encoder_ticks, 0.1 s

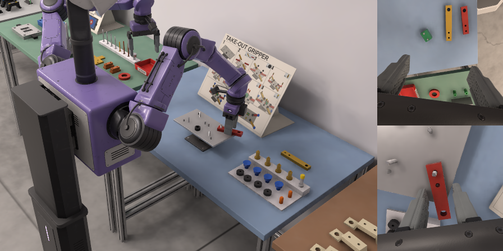R joints 140 -11 0 95 32 -55 75, 527 -177 938, -3 7 -100, 91 41 0, 40. L joints 141 55 59 108 82 116 -104, 446 243 1130, 0 0 -100, -93 37 0, 94. Torso joints 745. Base. Camera -562 -1171 1938, 55 62 -56, 75 -66 1
3644,1923,2046,3128,2416,1417,2901,40,3657,2670,2723,3279,2978,3366,868,94,745,0,0,2048

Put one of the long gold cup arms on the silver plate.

3645,1940,2015,3090,2419,1366,2933,40,3656,2668,2723,3277,2978,3365,868,94,745,0,0,2048
